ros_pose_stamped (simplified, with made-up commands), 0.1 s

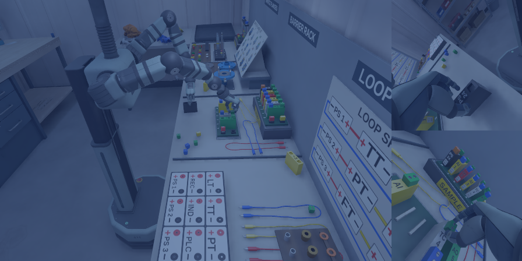R 622 33 100, -1 0 -100, 100 3 -1, 11, tips 13 22 104, 13 53 105, 6 38 52, -8 36 47. L 376 203 72, 0 0 -100, -7 100 0, 22, tips 13 -15 104, 13 -63 105, 5 -36 62, -8 -34 55. Base. Camera 508 -1075 796, -7 80 -59, 100 4 -7
right_pose: {position: {x: 0.6217, y: 0.0333, z: 0.1000}, orientation: {x: -0.695, y: -0.719, z: 0.001, w: 0.003}}
right_gripper: {position: 0.0110}
right_thumb: {thumb_x: 0.0133, thumb_y: 0.0221, thumb_z: 0.1037}
right_index: {index_x: 0.0129, index_y: 0.0534, index_z: 0.1054}
right_middle: {middle_x: 0.0055, middle_y: 0.0379, middle_z: 0.0524}
right_ring: {ring_x: -0.0082, ring_y: 0.0359, ring_z: 0.0466}
left_pose: {position: {x: 0.3762, y: 0.2031, z: 0.0717}, orientation: {x: -0.034, y: 0.999, z: 0.002, w: 0.000}}
left_gripper: {position: 0.0218}
left_thumb: {thumb_x: 0.0130, thumb_y: -0.0150, thumb_z: 0.1042}
left_index: {index_x: 0.0128, index_y: -0.0625, index_z: 0.1054}
left_middle: {middle_x: 0.0053, middle_y: -0.0363, middle_z: 0.0624}
left_ring: {ring_x: -0.0083, ring_y: -0.0339, ring_z: 0.0551}
base: {forward: 0.0000, left: 0.0000, turn_left: 0.000}

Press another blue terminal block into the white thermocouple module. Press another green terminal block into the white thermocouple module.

right_pose: {position: {x: 0.6195, y: 0.0320, z: 0.1186}, orientation: {x: -0.695, y: -0.719, z: 0.000, w: 0.003}}
right_gripper: {position: 0.0195}
right_thumb: {thumb_x: 0.0132, thumb_y: 0.0150, thumb_z: 0.1043}
right_index: {index_x: 0.0129, index_y: 0.0619, index_z: 0.1054}
right_middle: {middle_x: 0.0055, middle_y: 0.0369, middle_z: 0.0554}
right_ring: {ring_x: -0.0082, ring_y: 0.0344, ring_z: 0.0501}
left_pose: {position: {x: 0.3764, y: 0.2030, z: 0.0651}, orientation: {x: -0.034, y: 0.999, z: 0.002, w: 0.000}}
left_gripper: {position: 0.0161}
left_thumb: {thumb_x: 0.0130, thumb_y: -0.0190, thumb_z: 0.1042}
left_index: {index_x: 0.0128, index_y: -0.0575, index_z: 0.1054}
left_middle: {middle_x: 0.0054, middle_y: -0.0361, middle_z: 0.0617}
left_ring: {ring_x: -0.0083, ring_y: -0.0339, ring_z: 0.0552}
base: {forward: -0.0001, left: 0.0000, turn_left: 0.000}
